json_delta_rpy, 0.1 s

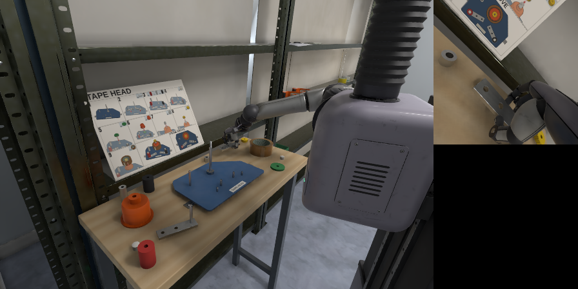R 430 -458 934, 0 0 -100, 88 -48 0, 14, tips 14 20 91, 15 56 92, 6 38 53, -9 36 47. Base. Camera 148 439 1370, 33 -85 -41, -93 -37 2

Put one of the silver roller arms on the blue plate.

{"arm": {"position": {"x": -1.6, "y": 9.0, "z": 17.1}, "rotation": {"roll": 0.0, "pitch": 0.0, "yaw": 6.0}, "grip": 0.00}}
